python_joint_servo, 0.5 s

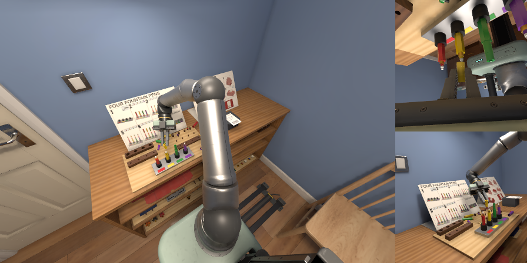R joints 30 44 34 90 4 94 39, 461 18 151, -66 39 -65, -54 -84 5, 12. Torso joints 476. Base. Camera 1 107 689, 59 -37 -72, -53 -85 0
arm.servo_j([0.521, 0.771, 0.595, 1.574, 0.062, 1.644, 0.673])
arm.gripper.move(0.012)
torso.move(0.476)
base.move(0.000, 0.000, 0.000)

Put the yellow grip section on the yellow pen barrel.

arm.servo_j([0.535, 0.827, 0.615, 1.574, 0.100, 1.726, 0.615])
arm.gripper.move(0.009)
